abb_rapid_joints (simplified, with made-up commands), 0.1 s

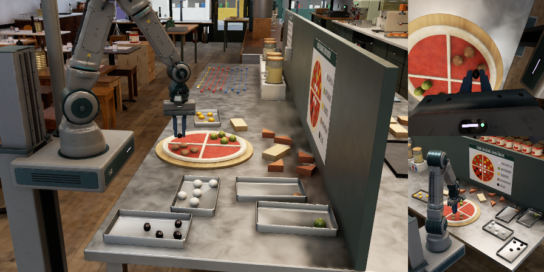R joints -31 13 -4 136 2 31 103, 358 153 84, 0 0 -100, -98 -22 0, 17. Torso joints 556. Base. Camera 607 -1195 564, -11 94 -34, 99 12 0
MoveAbsJ [-31.5,13.0,-4.5,136.0,1.6,31.1,103.0], v10, fine, tool0;
g_MoveTo 17.0;
Set_torso [556.4];
Set_base [0.0,0.0,0.0];

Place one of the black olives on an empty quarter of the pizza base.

MoveAbsJ [-37.0,17.4,-2.8,130.6,1.7,31.6,109.5], v400, fine, tool0;
g_MoveTo 14.7;
Set_base [-0.1,0.0,0.0];
